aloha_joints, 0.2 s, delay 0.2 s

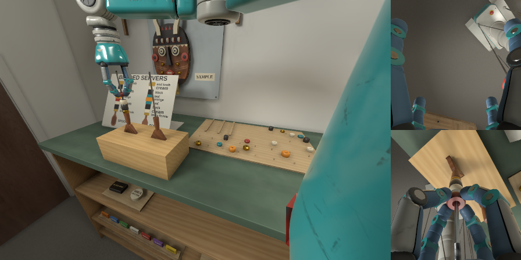R joints 88 42 -75 60 -86 91 8, 591 -231 1030, 0 -1 -100, -88 -48 0, 18, tips 0 -16 123, 16 0 124, 0 16 124, -15 0 124. L joints 113 49 -67 78 -65 111 -30, 455 161 1274, 0 0 -100, 0 -100 0, 126, tips 0 73 123, 73 0 123, 0 -73 123, -73 0 123. Torso joints 476. Base. Head -49 26. Camera 137 -69 1101, 59 -68 -44, -75 -66 0
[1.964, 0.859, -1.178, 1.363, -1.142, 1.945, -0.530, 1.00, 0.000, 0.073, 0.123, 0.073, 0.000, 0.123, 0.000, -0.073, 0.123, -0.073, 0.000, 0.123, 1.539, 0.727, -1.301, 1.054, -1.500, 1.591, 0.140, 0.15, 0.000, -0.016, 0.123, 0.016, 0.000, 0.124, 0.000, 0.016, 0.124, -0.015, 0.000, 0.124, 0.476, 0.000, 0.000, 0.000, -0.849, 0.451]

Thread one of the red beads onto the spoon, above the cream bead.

[1.964, 0.859, -1.177, 1.364, -1.142, 1.945, -0.530, 1.00, 0.000, 0.073, 0.123, 0.073, 0.000, 0.123, 0.000, -0.073, 0.123, -0.073, 0.000, 0.123, 1.609, 0.735, -1.282, 1.022, -1.471, 1.667, 0.124, 0.26, 0.000, -0.026, 0.123, 0.026, 0.000, 0.123, 0.000, 0.025, 0.123, -0.025, 0.000, 0.123, 0.476, 0.000, 0.000, 0.000, -0.849, 0.450]
